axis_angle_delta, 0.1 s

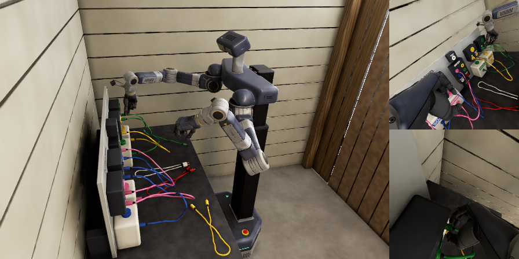R 639 -234 234, 22 39 -90, -10 -90 -42, 20, tips 15 29 124, 24 65 125, 7 65 125, -10 40 66, -21 40 58. L 406 341 386, 12 -25 -96, -88 43 -22, 12, tips 15 -28 124, 16 -66 125, 6 -44 75, -10 -40 66, -21 -39 59. Base. Camera 620 1329 1014, -22 -83 -51, -97 25 2

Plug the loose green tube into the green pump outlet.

right position: -1.4 0.2 -0.2; rotation: -0.06 -0.84 -0.53 3.7; gripper: 1.4; thumb: 0.0 0.2 0.0; index: 0.0 -0.2 0.0; middle: 0.0 -0.2 0.0; ring: 0.0 0.0 0.1; little: 0.1 -0.1 0.0
left position: -0.1 0.0 0.0; gripper: 1.2; thumb: 0.0 0.0 0.0; index: 0.0 0.0 0.0; middle: 0.0 0.0 0.0; ring: 0.0 0.0 -0.1; little: 0.1 0.0 -0.1
base: 0.0 0.0 0.0
